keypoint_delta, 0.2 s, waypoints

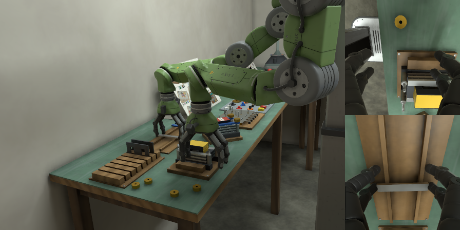R -39 439 1219, 0 100 0, 88 0 -47, 74, tips 18 -45 147, 18 46 147, -18 54 147, -18 -54 147. L 67 392 846, 0 100 0, -86 0 50, 106, tips 18 61 146, 18 -60 147, -18 -61 147, -18 61 146. Base. Camera 464, -2 28 96, 100 7 0

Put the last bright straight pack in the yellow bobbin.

R498476501478500511519501490t500488499i500510499m500498500r500503500 L471468484496499503504499498i500500500m500500500r500500500 B500500500
